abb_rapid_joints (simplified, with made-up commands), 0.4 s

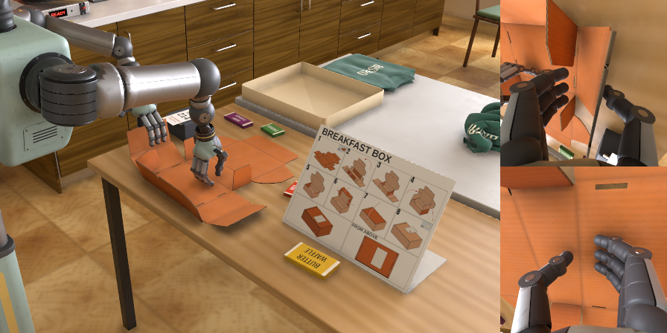R joints 82 3 -118 62 -58 -1 -28, 606 -26 23, 13 0 -99, -99 0 -13, 30, tips 0 -25 145, 23 23 147, 0 23 146, -23 23 146. L joints 79 48 -101 88 -55 13 38, 542 197 90, -2 -44 -90, 4 90 -44, 46, tips 0 34 145, 23 -30 147, 0 -30 147, -23 -30 147. Torso joints 793. Base. Camera -434 -1274 1011, 60 62 -51, 72 -70 0
T_ROB_R: MoveAbsJ [81.9,2.9,-117.7,61.7,-57.9,-1.0,-27.5], v10, fine, tool0;
T_ROB_R: g_MoveTo 30.1;
T_ROB_R: Set_thumb [0.0,-24.6,144.8];
T_ROB_R: Set_index [23.0,23.2,146.5];
T_ROB_R: Set_middle [0.0,23.2,146.5];
T_ROB_R: Set_ring [-23.0,23.2,146.5];
T_ROB_L: MoveAbsJ [78.7,47.8,-100.8,88.4,-54.8,13.5,38.3], v10, fine, tool0;
T_ROB_L: g_MoveTo 46.4;
T_ROB_L: Set_thumb [0.0,34.4,145.1];
T_ROB_L: Set_index [23.0,-29.6,146.8];
T_ROB_L: Set_middle [0.0,-29.6,146.5];
T_ROB_L: Set_ring [-23.0,-30.0,146.7];
Set_torso [792.5];
Set_base [0.0,0.0,0.0];

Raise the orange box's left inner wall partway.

T_ROB_R: MoveAbsJ [80.9,2.6,-118.3,61.5,-57.2,-1.7,-27.4], v20, fine, tool0;
T_ROB_R: g_MoveTo 40.2;
T_ROB_R: Set_thumb [0.0,-24.6,144.3];
T_ROB_R: Set_index [23.0,31.9,148.6];
T_ROB_R: Set_middle [0.0,32.7,148.8];
T_ROB_R: Set_ring [-23.0,33.5,149.6];
T_ROB_L: MoveAbsJ [81.9,44.4,-99.8,92.6,-56.5,12.0,46.0], v150, fine, tool0;
T_ROB_L: g_MoveTo 41.3;
T_ROB_L: Set_thumb [0.0,29.8,145.1];
T_ROB_L: Set_index [23.0,-29.4,146.7];
T_ROB_L: Set_middle [0.0,-29.5,146.5];
T_ROB_L: Set_ring [-23.0,-30.0,146.6];
Set_torso [790.3];
Set_base [0.1,0.0,0.0];
